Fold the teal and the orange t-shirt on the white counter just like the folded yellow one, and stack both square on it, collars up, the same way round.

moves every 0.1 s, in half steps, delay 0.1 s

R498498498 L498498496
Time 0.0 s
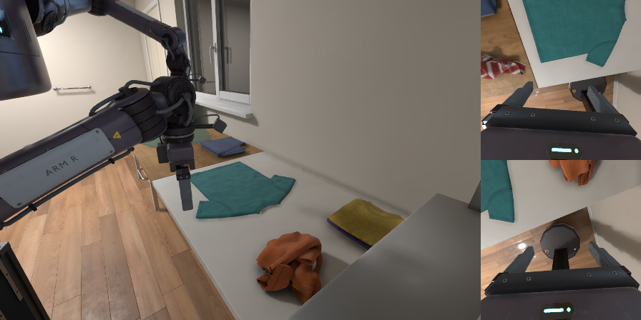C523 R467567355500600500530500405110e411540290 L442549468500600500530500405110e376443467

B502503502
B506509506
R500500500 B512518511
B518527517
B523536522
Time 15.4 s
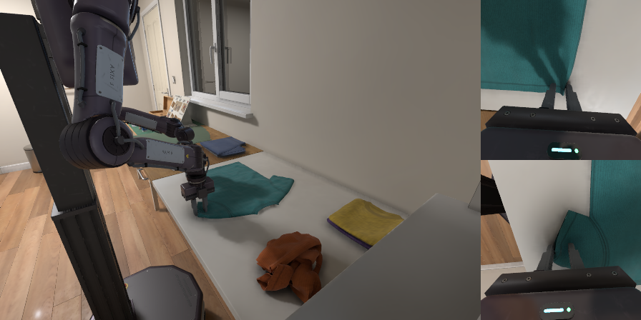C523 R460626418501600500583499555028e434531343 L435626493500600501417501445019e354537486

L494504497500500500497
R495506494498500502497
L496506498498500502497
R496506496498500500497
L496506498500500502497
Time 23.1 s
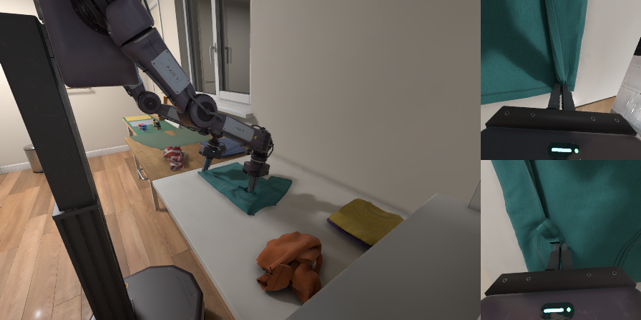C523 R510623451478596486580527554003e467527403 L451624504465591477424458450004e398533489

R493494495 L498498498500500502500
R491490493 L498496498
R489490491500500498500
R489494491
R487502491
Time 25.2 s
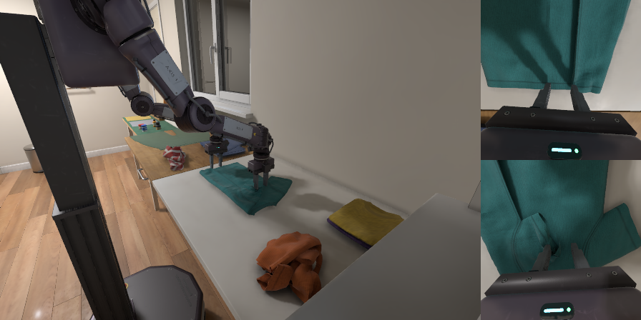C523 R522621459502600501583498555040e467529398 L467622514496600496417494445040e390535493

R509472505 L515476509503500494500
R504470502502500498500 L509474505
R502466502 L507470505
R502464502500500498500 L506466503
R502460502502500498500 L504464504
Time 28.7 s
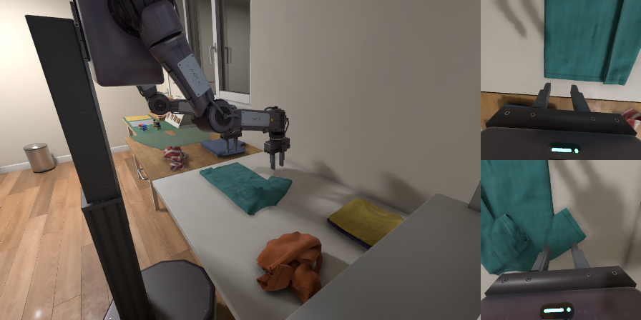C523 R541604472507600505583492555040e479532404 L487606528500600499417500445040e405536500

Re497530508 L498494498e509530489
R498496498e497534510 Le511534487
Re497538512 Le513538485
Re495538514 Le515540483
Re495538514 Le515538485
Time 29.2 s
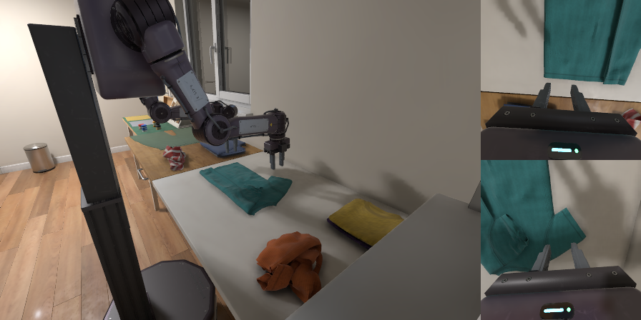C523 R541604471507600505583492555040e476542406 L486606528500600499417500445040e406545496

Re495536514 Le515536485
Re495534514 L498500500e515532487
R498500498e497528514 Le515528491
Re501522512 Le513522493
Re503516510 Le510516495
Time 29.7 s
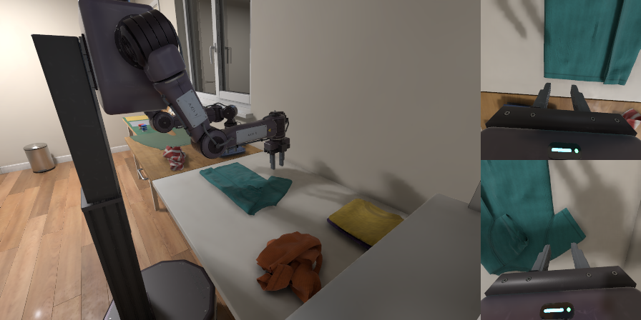C523 R541604471507600505583491555040e473553409 L486606528500600499417500445040e409555490

L498500498
hold
hold
hold
R515506513498500502504 L510508505500500500494
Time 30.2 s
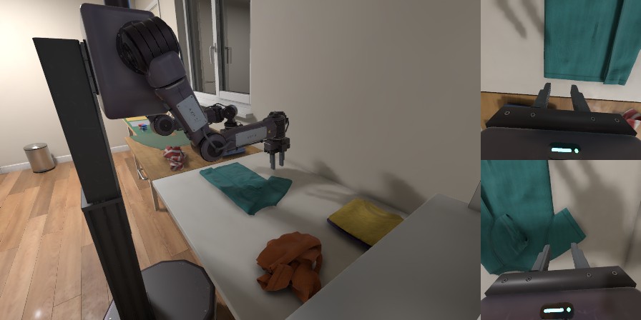C523 R541604471507600505583492555040e473555410 L486606528500600499417500445040e410558489

R532512525496500504500 L523516512
R537518527496500504500 L526520516
R532522523496500504500 L521522514
R524522518498500504500 L515522509502500500500
R517520515498500504500 L509522507
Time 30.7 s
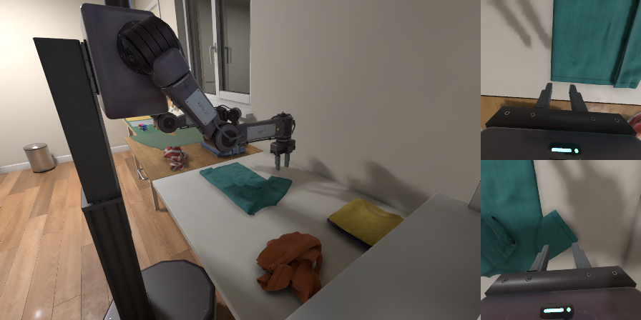C523 R548608477503600501583497555044e484548415 L492611531500600499417499445034e413556496

R513524511498498504500 L504524504
R511528507 L502526504
R506534503500500500500 L502528502
R504536504 L500530500
R502540502500500500500 L500532500
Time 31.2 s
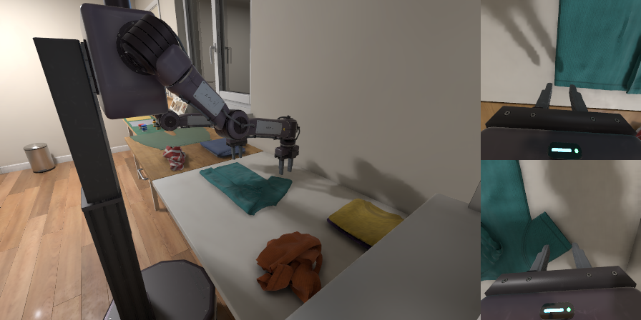C523 R553616480500600500583500556044e491540419 L494618532500600500417500445034e413554501

R500540500e516472525 L500530500
R498524498 L498518500
hold
hold
hold
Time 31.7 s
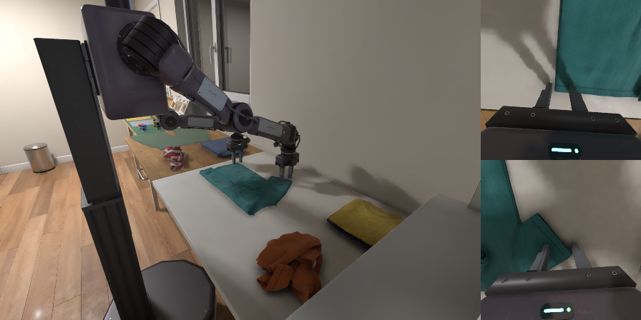C523 R554625481500600500583500556044e494536422 L494625533500600500417500445034e413554504

hold
hold
hold
R496494498
hold
hold
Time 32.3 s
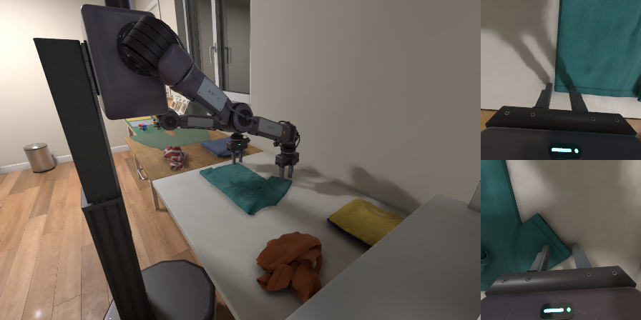C523 R554624481500600500583500556044e494537422 L494625533500600500417500445034e413554504

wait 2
R496500498 L498502498
R496504498 L498504498
R496504496 L498506498
R496504496 L498506498
R496504496 L498506500
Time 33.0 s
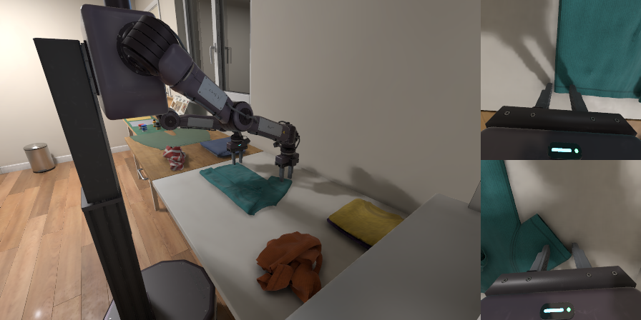C523 R554625481500600500583500556044e494536423 L494626533500600500417500445034e413554504

R496504496 L498506498
R496506496 L498506498
hold
hold
hold
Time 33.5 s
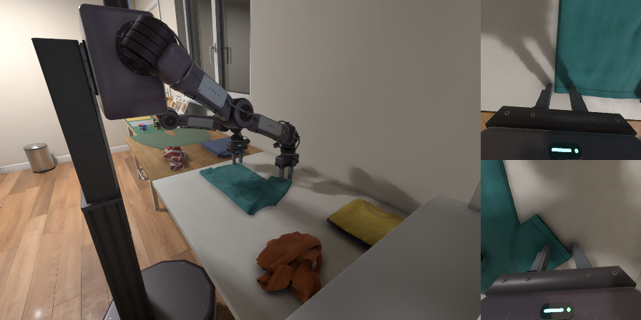C523 R554626481500600500583500556044e495533424 L494626533500600500417500445034e413553505

hold
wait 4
R496504496500500500497 L498506498500500498497
hold
hold
L498504498
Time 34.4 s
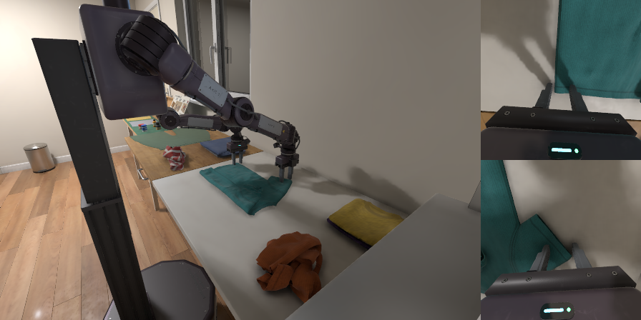C523 R554626481499600499583501556044e495533425 L494626533500600500416500445034e413553505

hold
R496504496502502498497 L498504498500500500497
L498506498
R495504494500500500497 L498506498500500500497
hold
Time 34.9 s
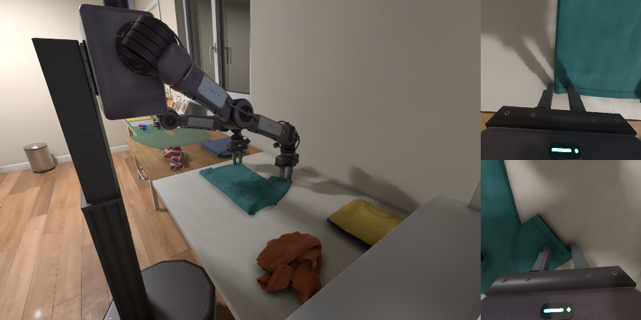C523 R553626481500600500583500555036e495534424 L494626533500600500416500445026e414553505

R496506496500500500497 L498504500500498498497
hold
R496504496502500498497 L498506498500500500497
hold
R497504494500500500497 L498506498500500500497
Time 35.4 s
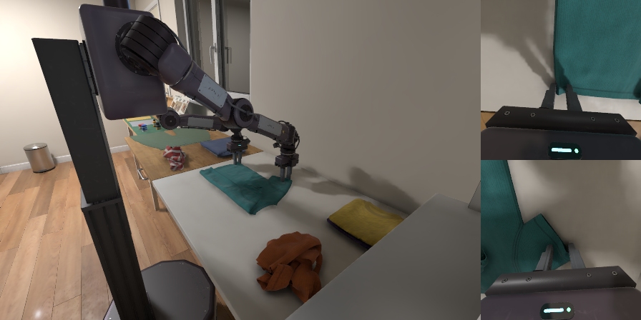C523 R553626481500600500583500556030e495534425 L494626533500600500417500445020e414553505

hold
R496506496500500500497 L498506498500500500497
hold
R497506494500500498497 L498504498500500498497
hold
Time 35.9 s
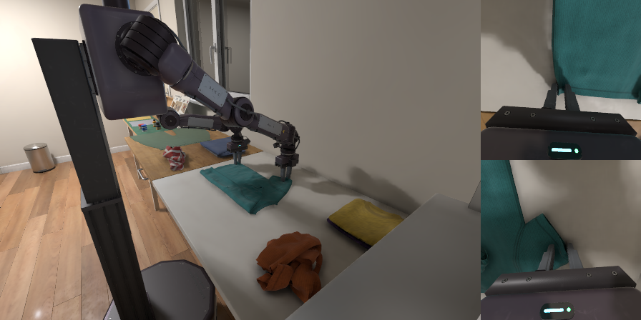C523 R553626481500600500583501556022e495533425 L494626533500600500416500445012e414553505

R495506494502502500497 L498504500500500500497
L498506500
R495506494500500500497 L498506498500498500497
hold
R496506496500500500497 L496504498500500500500
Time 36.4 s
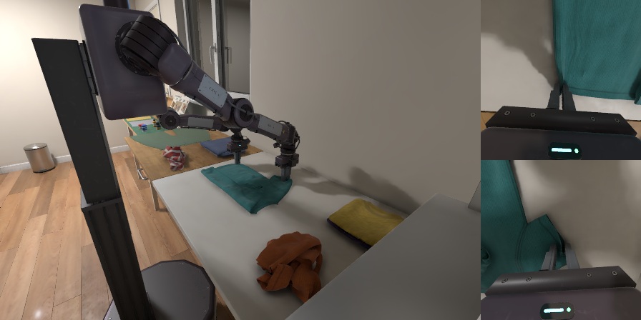C523 R553626481500600500583500556017e495533425 L494626533500600500417500445005e414553505

hold
R495506494500500498497 L498506498
R495504494 L498506498500500500508
R495504494500500500497
R495506494
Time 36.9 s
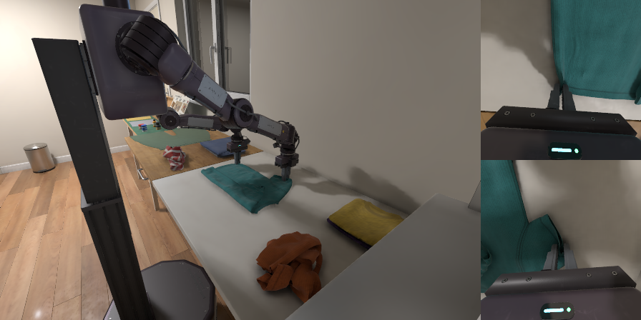C523 R553626481500600500583500556008e495534425 L494626533500600500417500445005e414553505

R495506494500500500497
L496508498
hold
L496506498
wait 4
R495508492
L496508498
R495506492
hold
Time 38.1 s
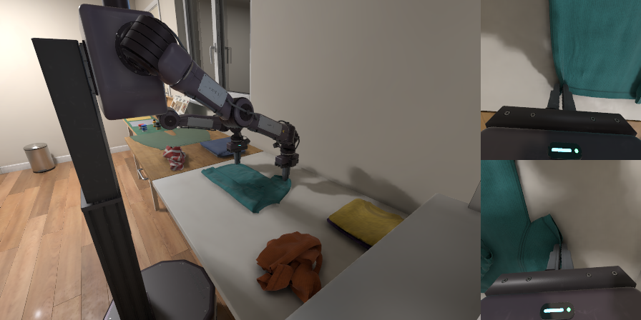C523 R553626481500600500583500556003e495533425 L494626533500600500417500445005e413553505

hold
R495490492500502500497 L496500498500500500506
R493472493502502500500 L496494498
R491460491504502498500 L494488497502498498500
R487456489504500496506 L493484495504498496500
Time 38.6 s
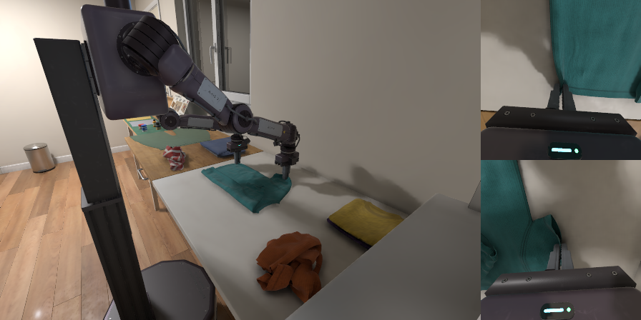C523 R553623481500600501583499555003e494537421 L494625533500600500417500445005e413554504

R483456487504500496500 L491482495504500496500
R481458490503500494500 L491482495503500494500
R479464488503500494500 L494484497505500491500
R479466486505500491500 L493488495505500491500
R476466484507500491500 L491486495507500491500
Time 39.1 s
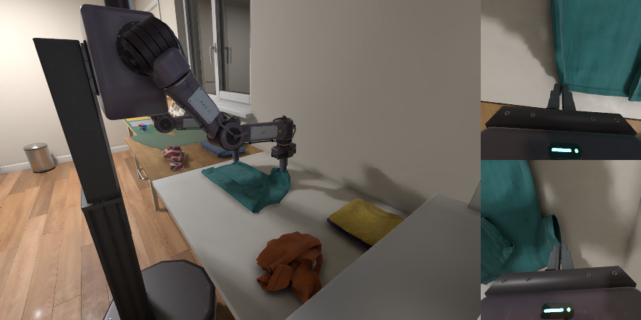C523 R549612478506600504583492555003e486548413 L493621532506600504417508445005e408557502

R474466480507500491500 L490486495507500489500
R470470481507500489500 L489486493507500489500
R468474479507500487500 L489488493509500489500
R468476479507500487500 L489488493509500487500
R468478477509500487500 L487490493509500485500
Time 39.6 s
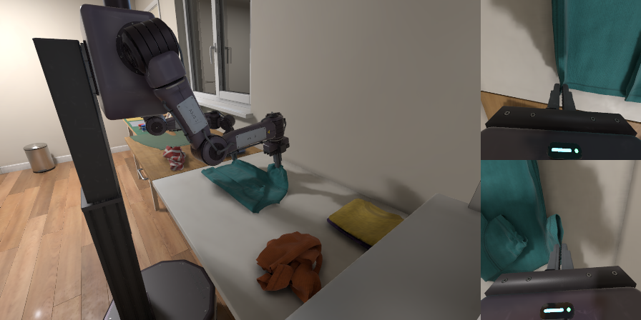C523 R541603473517598511582480554003e474556405 L490618530516598512419520445005e398559502

R466480477509500487500 L489490493509500485500
R466484475509500487500 L489490493509500485500
R466488475511500485500 L489492493511500485500
R466490475511500485500 L487494491511500485500
R464494475511500485500 L487494491511500485500
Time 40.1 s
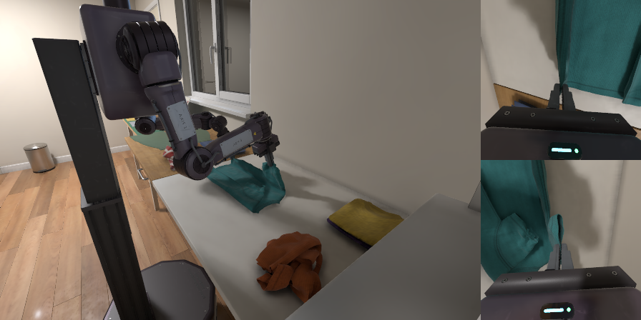C523 R532599467530593520578464551003e465561390 L488615528530593520423536448005e385559507

R464498475509500485500 L487496491509500485500
R464500475509500485500 L489498491509502485500
R466504477511500487500 L489500491511502487500
R466508477511500487500 L489500491511500487500
R466510479509500487500 L487500491509500485500
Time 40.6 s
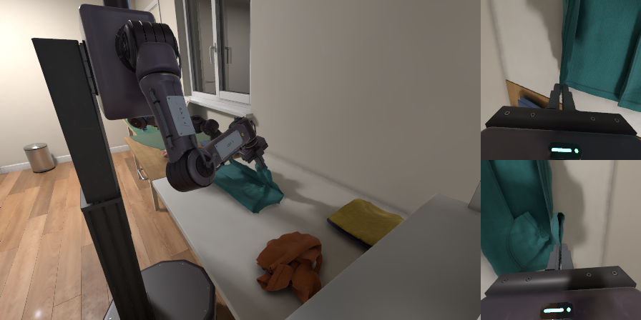C523 R522599460542586528572449547002e469555363 L485615526542586528428550452005e373554517

R468514479509500487500 L489502493509500485500
R468518481509500487500e551446461 L490504495509500487500
R472520480509500489500e540460478 L490504495507500489500
R474522480507500489500e529474491 L489506493507500489500
R476526482507500489500 L491508493507500489500
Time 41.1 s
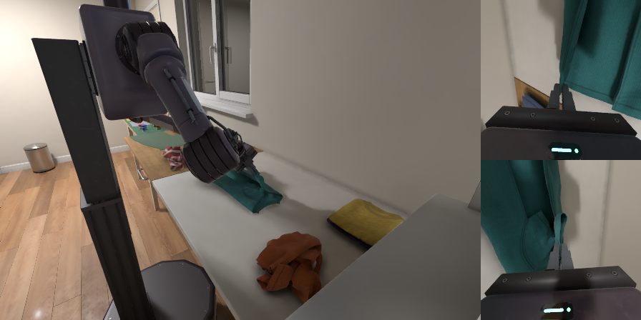C523 R514604455552578534566438543002e484540349 L482616524552578534435562456005e369549524

R476528484505500490500 L491508495507500491500
R481530488505500491500 L492508497505500493500
R483532489505500493500 L494508497505500493500
R485532491503502494500 L496510496503500494500
R487534491502502496500 L496512496504500496500
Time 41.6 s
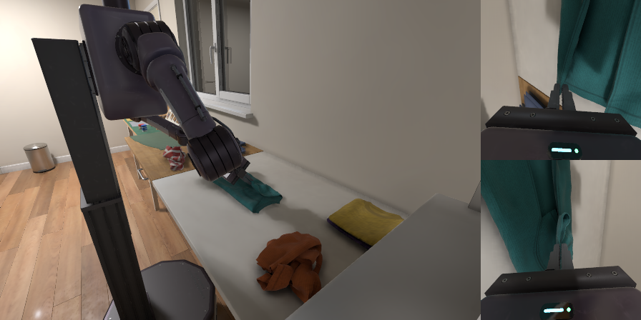C523 R509612451557572538560431540002e485539350 L480619523557572538440569460005e368548525

R491538495502500498500 L496512498
R494536497 L498510498502500498500
R496520498 L498506498
hold
L498500500
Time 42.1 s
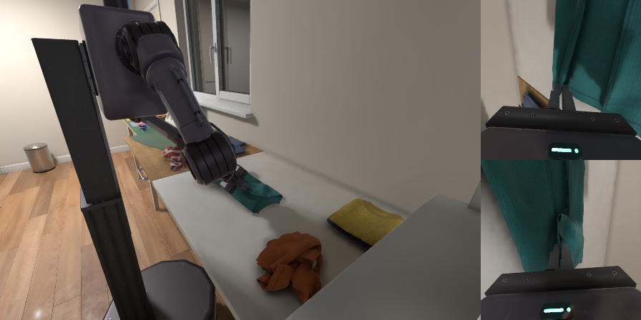C523 R507620451559571539559430539002e483543352 L480621523559571539441571461005e369549524

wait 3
R500500500 L500498500
R502502500
hold
L498498500
R498498500
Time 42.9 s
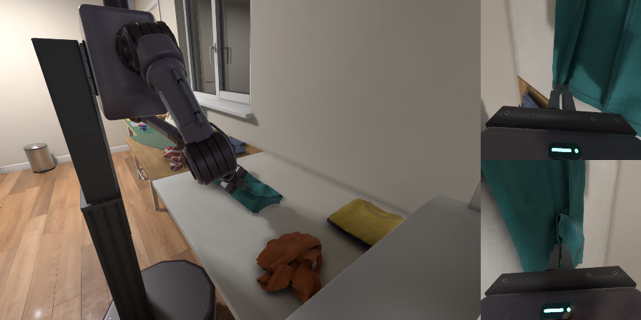C523 R508621451559571539559430539002e483543352 L480621523559571539441571461005e369549524

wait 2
L493498495
R498498498500500498500 L487498491
R496498496 L485500489
L485500489498500500500
L485500487
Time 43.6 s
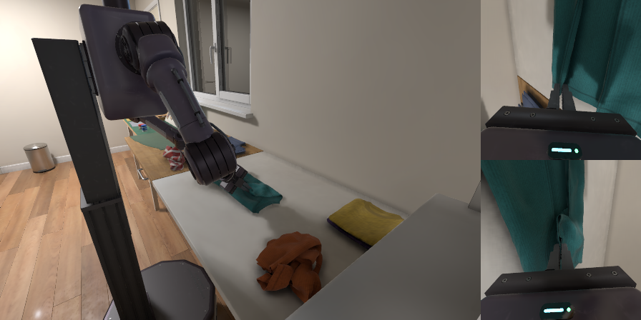C523 R508620451559571539559429539002e483543352 L478621522559571539441571461005e367548524

R498500498 L487498489
L491498493
hold
hold
hold
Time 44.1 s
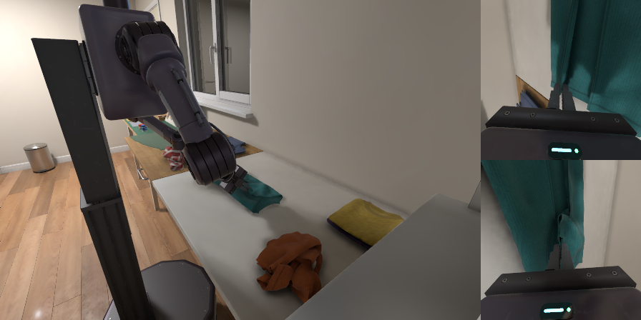C523 R507621450559571539559429539002e482543352 L475621520559571539441570460005e366548524

R498498498502500500490 L500500500500500498490
Le490514475
L498498498e480524452
Le477524444
Le483522443
R498500500 Le485522439
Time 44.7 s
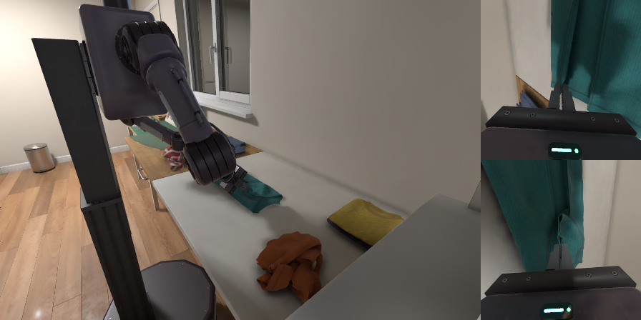C523 R507620450559570539559429538002e482543352 L475621520559571538441570460004e362551516

Le488522437
Le491518447
Re475510494
Re455518488 L498498500
Re447520489
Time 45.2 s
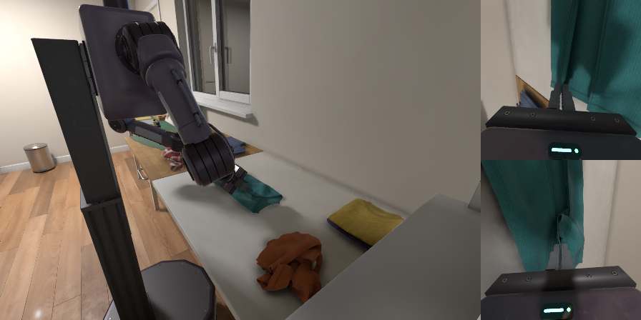C523 R507620450559570539559429538002e480544351 L475621520559571539441570460004e358556503

R498498500500500498500e445520491
Re443520493
Re439518495
Re438516498
Re436516502
